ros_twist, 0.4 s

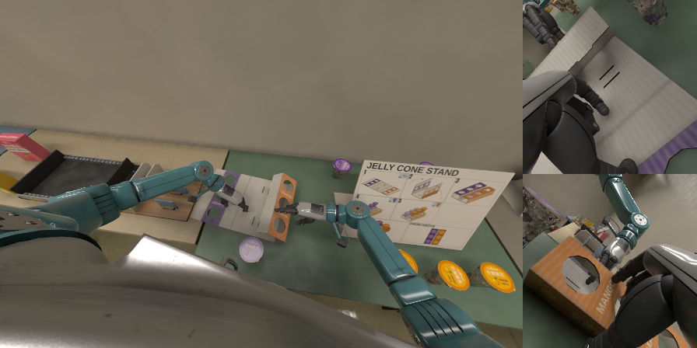R 386 13 56, -4 56 -83, -5 83 56, 62, tips 15 -4 124, 15 102 125, 6 44 74. L 370 228 11, 1 -1 -100, -5 100 -1, 42, tips 15 -8 118, 15 -85 119, 6 -43 74. Base. Head 19 53. Camera 108 24 666, 56 20 -80, 33 -94 0

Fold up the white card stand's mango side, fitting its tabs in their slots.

right_twist: {linear: {x: -0.005, y: 0.093, z: 0.026}, angular: {x: -0.01, y: 0.00, z: 0.00}}
right_gripper: {position: 0.053}
right_thumb: {thumb_x: 0.000, thumb_y: 0.000, thumb_z: 0.000}
right_index: {index_x: 0.000, index_y: -0.008, index_z: 0.002}
right_middle: {middle_x: 0.000, middle_y: 0.000, middle_z: 0.000}
left_twist: {linear: {x: 0.000, y: 0.000, z: 0.000}, angular: {x: 0.00, y: 0.00, z: 0.00}}
left_gripper: {position: 0.046}
left_thumb: {thumb_x: 0.000, thumb_y: 0.000, thumb_z: 0.000}
left_index: {index_x: 0.000, index_y: -0.002, index_z: 0.000}
left_middle: {middle_x: 0.000, middle_y: 0.000, middle_z: 0.000}
cmd_vel: {linear: {x: 0.000, y: 0.000}, angular: {z: 0.000}}
head: {pan: 0.00, tilt: 0.00}
